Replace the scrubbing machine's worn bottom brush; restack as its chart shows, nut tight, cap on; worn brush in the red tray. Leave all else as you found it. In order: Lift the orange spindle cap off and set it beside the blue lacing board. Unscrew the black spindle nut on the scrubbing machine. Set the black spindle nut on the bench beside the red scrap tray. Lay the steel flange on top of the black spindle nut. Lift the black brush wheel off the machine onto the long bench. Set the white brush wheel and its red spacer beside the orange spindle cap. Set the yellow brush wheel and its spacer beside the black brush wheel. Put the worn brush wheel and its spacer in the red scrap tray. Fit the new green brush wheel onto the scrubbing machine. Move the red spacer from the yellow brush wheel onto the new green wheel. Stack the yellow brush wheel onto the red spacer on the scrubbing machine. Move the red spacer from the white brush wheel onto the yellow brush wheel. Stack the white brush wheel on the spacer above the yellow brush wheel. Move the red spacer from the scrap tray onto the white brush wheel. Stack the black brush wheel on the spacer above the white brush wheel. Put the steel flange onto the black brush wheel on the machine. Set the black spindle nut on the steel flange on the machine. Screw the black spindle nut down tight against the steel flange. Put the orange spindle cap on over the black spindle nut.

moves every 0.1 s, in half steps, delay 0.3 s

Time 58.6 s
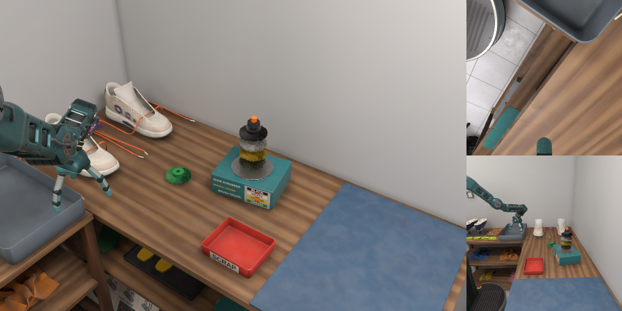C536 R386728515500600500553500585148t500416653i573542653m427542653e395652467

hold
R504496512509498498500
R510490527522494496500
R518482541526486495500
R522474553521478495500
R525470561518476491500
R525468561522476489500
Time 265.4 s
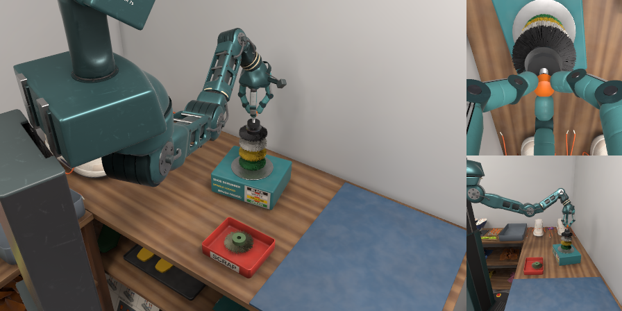C536 R514688563500600500408500461014t500484652i513508652m487507652e480655498

R500508503
R498516504
R498520501
R500518500
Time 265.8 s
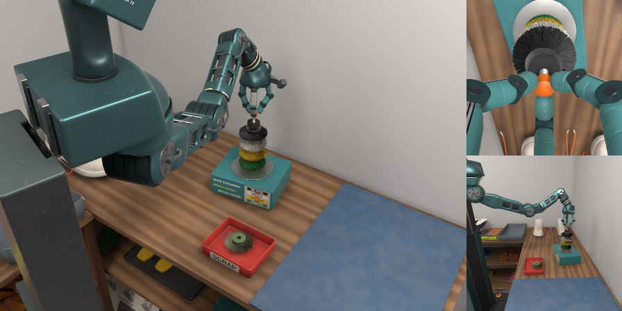C536 R514688563500600500408500461014t500484652i513508652m487507652e480656498

R500512500
hold
hold
hold
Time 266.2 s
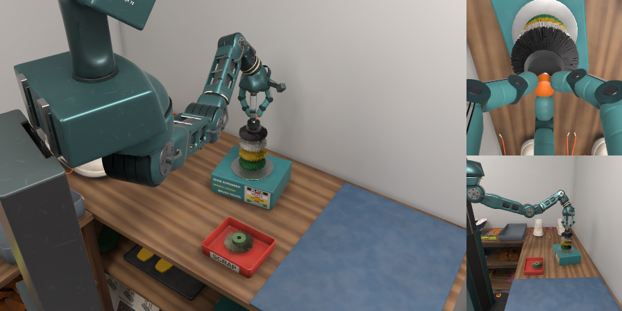C536 R514691563500600500408500461014t500484652i513508652m487507652e479657497

R500504500t500504498i495497497m506497497
R500506500t500499500i499500500m501500500
Ri501500500m499500500
Rt500499500i501501500m499501500
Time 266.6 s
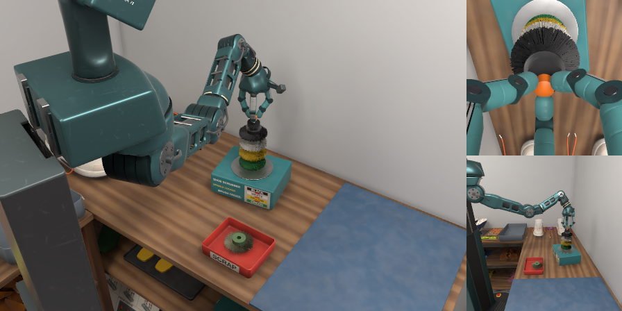C536 R514692563500600500408500461014t500484652i513508652m487507652e479657497

Rt500498500i502501500m498501500
R500500500t500497500i502501500m498501500
R502492499t500496500i504502500m495503500
R503482498t500503500i498499500m503498500
R502474499i496498500m505497500
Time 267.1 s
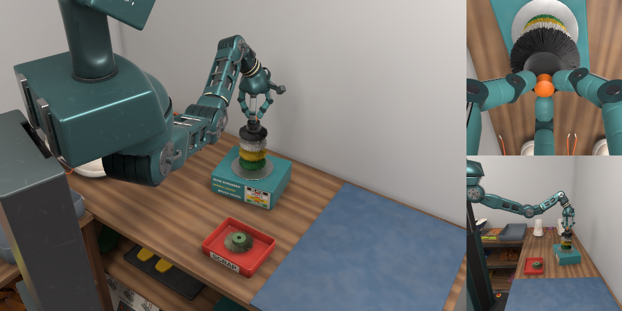C536 R514693563500600500408500461019t500482652i516509652m485508653e479658497

R500474500t500505500
R500484500t500505500i496497500m506497499
Rt500505500i496497500m505497499
Rt500505500i496497500m505497500
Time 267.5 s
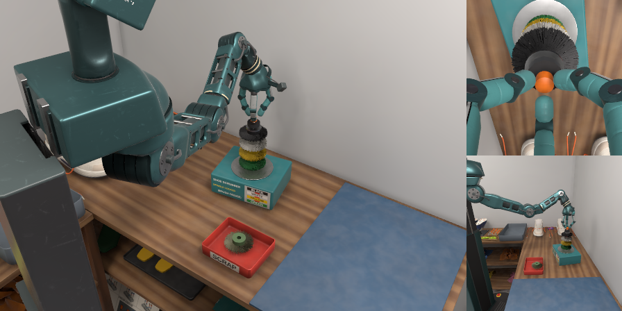C536 R514690563500600500408500461018t500483652i516509653m486508653e480656497

R500502500t500505500i495497500m504498500
R500512500t500505500i495497500m504497500
R499522498t500505500i495497500
R499528498t500504498i495497497m505497497
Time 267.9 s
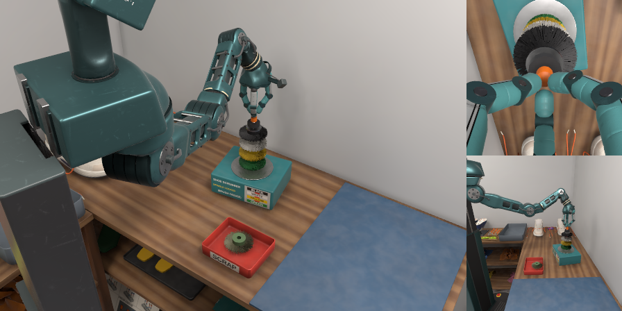C536 R514688563500600500408500461007t500488652i511507653m491505652e480655498

R502534499498500501500i495497497m506497497
R502546499
R504552499
R504554499
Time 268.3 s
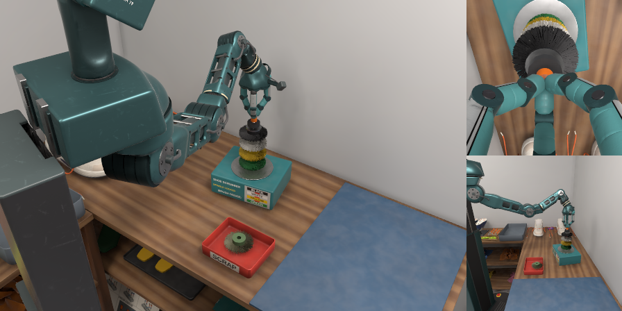C536 R514689563501600501408501461000t500492653i508505654m494504653e480657497

R504550499
R503530500t500506498i492495496m509495496
R503508500
R504484499
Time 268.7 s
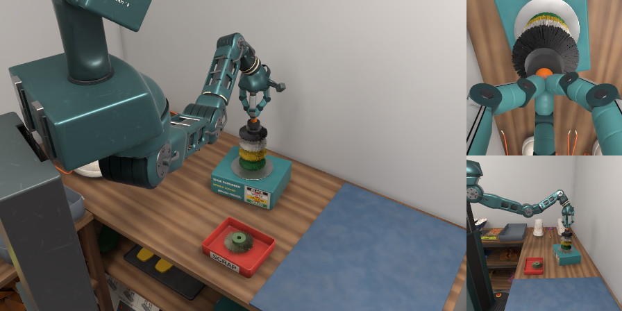C536 R513690563501600503408502461000t500492652i508505652m493504652e480657497

R503464498t500505497
R500464497t500506497i492495496m509495495
Rt500507496i491495495m510494494
Rt500508496i490494494m511493493
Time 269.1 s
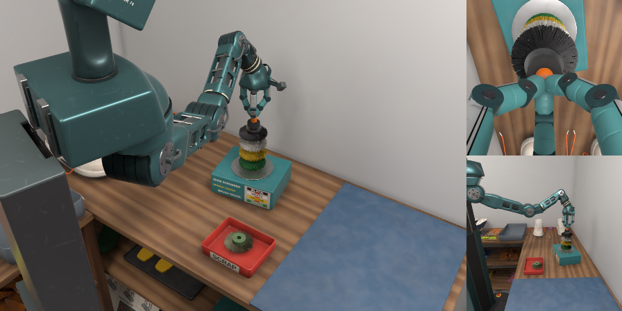C536 R514689563500600500408499461000t500493653i507504652m494504653e480656498

Rt500509495i489493493m512493492
Ri488493492m513492492
Rt500507496i490494494m511494494
R496496488502500499500t500503498i494497496m506496496
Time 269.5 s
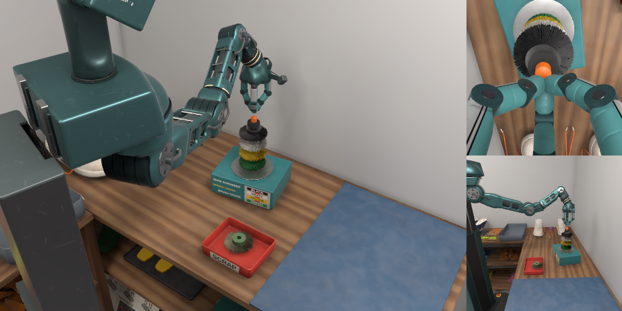C536 R514684562500600500408500461000t500493652i507504652m494503653e480654498

R489490468508500497500t500487501i509505500m491505500
R479486448512500496500t500475501i526515501m474515501
R474482430514500495500t500471500i530517500m469518500
R468478416515500494500t500476499i523513500m476514500
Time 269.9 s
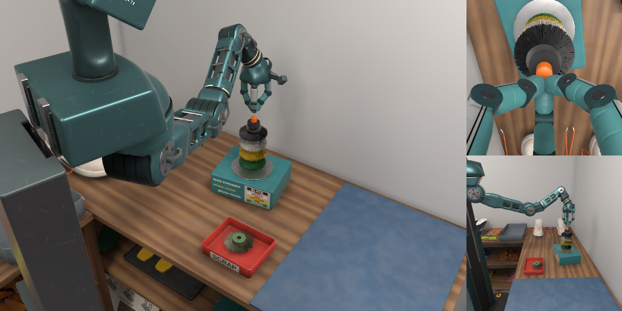C536 R514684562500600500408500461000t500492652i507504652m494503653e480655498

R465476409517500493500
R467476410517500493500m496502500
R471482427514498495500
R481488450509498498500
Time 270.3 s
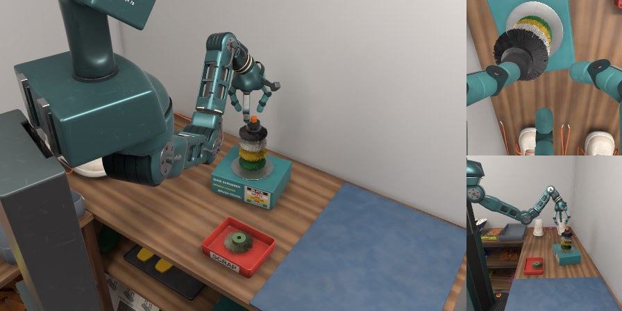C536 R508680549505599511408509462060t500462653i533519652m467519653e476671490

R492496476503500500500
hold
R501500502
hold
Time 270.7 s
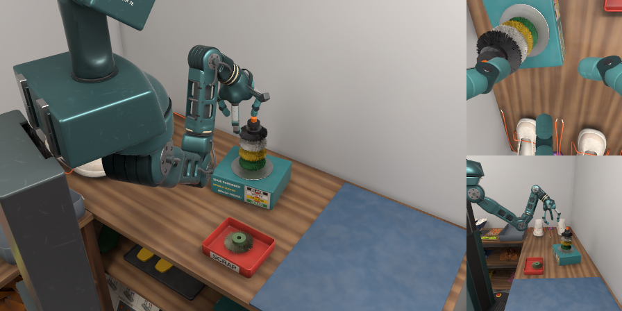C536 R502676533509597523409517462070t500456652i538522652m463522653e473681483

hold
hold
hold
R500500500
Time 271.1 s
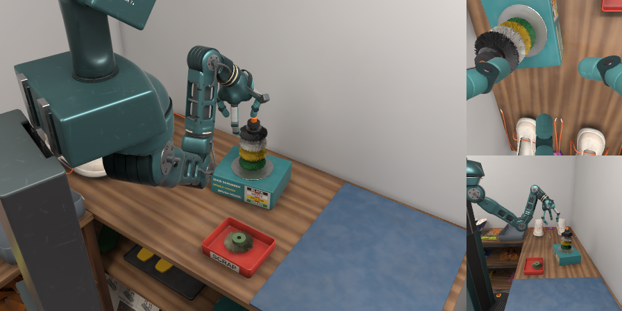C536 R502676533509597523409517463070t500456652i538522652m463522653e473681483

hold
hold
hold
hold
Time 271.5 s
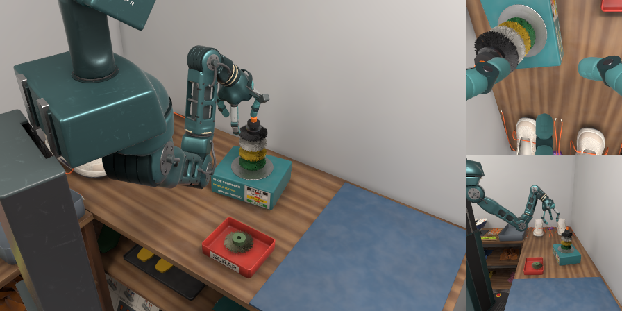C536 R502676533509597522409517463070t500456652i538522652m463522653e473681483

hold
hold
hold
hold
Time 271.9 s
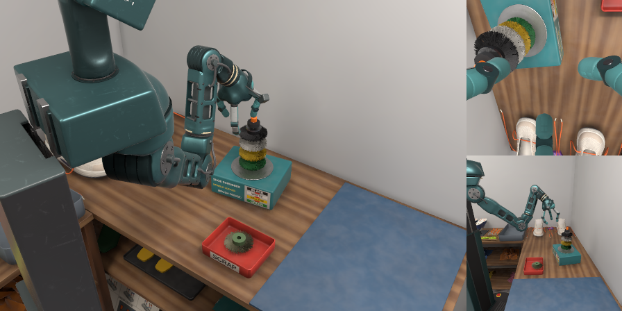C536 R502676533509597522409517463070t500456652i538522652m463522653e473681483

done
